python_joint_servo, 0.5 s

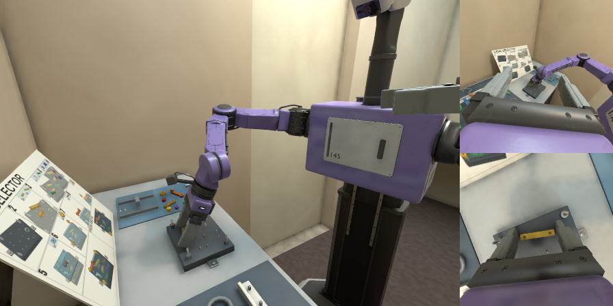R joints 98 48 70 101 -92 -83 -73, 599 -247 36, 43 -19 -88, -39 -92 0, 76. L joints 149 84 56 126 -12 -37 141, 446 145 402, 39 -92 -9, -92 -39 -3, 94. Torso joints 714. Base. Camera 822 230 429, -61 -73 -31, -76 65 -2
right.servo_j([1.718, 0.841, 1.226, 1.761, -1.602, -1.453, -1.272])
right.gripper.move(0.076)
left.servo_j([2.602, 1.465, 0.970, 2.197, -0.201, -0.652, 2.452])
left.gripper.move(0.094)
torso.move(0.714)
base.move(0.000, 0.000, 0.000)

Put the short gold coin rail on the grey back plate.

right.servo_j([1.764, 1.104, 1.297, 1.873, -1.539, -1.404, -1.673])
left.servo_j([2.601, 1.465, 0.968, 2.199, -0.203, -0.649, 2.450])
torso.move(0.715)
